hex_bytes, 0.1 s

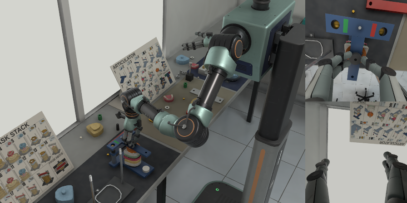R 211 884 1768, -81 25 53, -52 12 -85, 126, tips 0 -75 146, 12 74 147, -12 74 147. L -83 1067 1159, 0 100 0, 56 0 83, 21, tips 0 20 145, 12 -18 147, -12 -20 146. Base. Camera 2019, 0 59 81, 100 0 0

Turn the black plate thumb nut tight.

8008008008008008000008008008008008008008008008008007FF8217FF7FF819FA380079D7A980085A7C88008597CA800800800
